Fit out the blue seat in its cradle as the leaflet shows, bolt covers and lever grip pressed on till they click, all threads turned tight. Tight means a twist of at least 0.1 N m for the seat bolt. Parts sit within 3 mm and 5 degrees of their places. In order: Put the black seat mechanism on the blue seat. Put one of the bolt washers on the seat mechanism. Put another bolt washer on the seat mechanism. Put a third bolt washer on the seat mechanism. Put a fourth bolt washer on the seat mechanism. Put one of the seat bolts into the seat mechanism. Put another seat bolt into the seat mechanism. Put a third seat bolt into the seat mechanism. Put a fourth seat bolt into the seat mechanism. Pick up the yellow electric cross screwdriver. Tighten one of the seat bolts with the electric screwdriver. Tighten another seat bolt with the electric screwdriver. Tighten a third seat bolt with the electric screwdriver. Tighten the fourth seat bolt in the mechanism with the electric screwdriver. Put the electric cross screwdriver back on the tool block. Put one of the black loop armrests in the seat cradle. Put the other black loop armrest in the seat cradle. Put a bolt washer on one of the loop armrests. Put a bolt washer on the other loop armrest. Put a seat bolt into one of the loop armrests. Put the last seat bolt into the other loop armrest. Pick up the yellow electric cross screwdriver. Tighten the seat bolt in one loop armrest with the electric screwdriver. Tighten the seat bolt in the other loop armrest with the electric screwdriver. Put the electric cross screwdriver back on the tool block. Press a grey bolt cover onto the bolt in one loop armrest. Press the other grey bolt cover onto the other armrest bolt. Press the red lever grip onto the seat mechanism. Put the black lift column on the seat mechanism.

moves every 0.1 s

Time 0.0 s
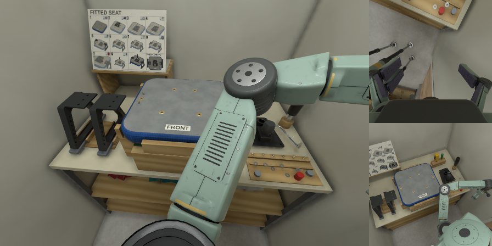C544 R613581279500600500597500525120e534542317 E485544

hold
R500497500
R500491500e500491500
R500485500e500485500
R500485500e500483501
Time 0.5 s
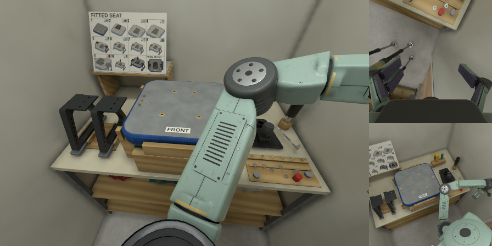C544 R613580279500600500597500525120e534543317 E485544

R500492500
hold
hold
B500501498
B501507488
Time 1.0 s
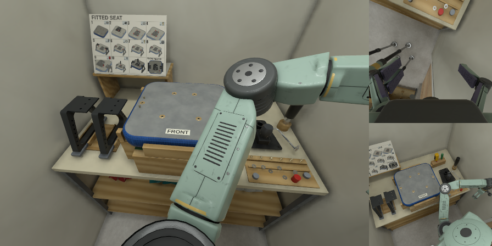C545 R613581279500600500597500525120e534542317 E485544

B503516474
B505525458
B507531447
B508536439
B509538436
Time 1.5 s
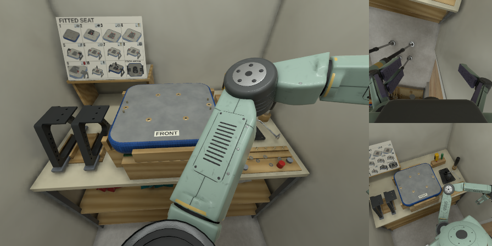C544 R613581278500600500597500525120e534542317 E485544

B509537437
B508532444
B506526454
B504518469
B502509484
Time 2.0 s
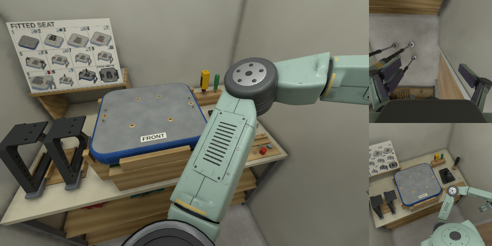C544 R613581279500600500597500525120e534542317 E485544

hold
hold
hold
hold
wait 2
E505501
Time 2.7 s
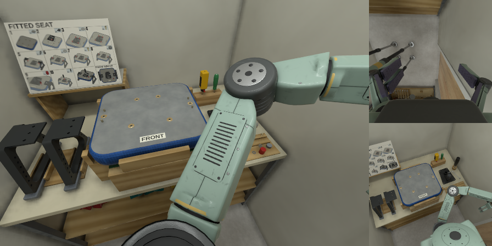C545 R613581279500600500597500525120e534542317 E485544

E521507
E540512
E547515
E536511
hold
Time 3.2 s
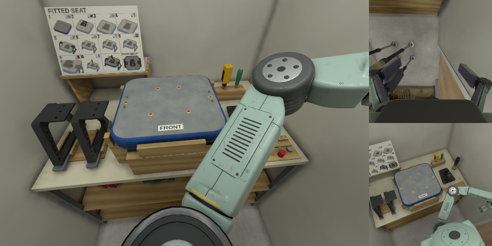C547 R619580260500600500600500509120e548541311 E494546

hold
hold
hold
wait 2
R499501506500500500460
R497503514
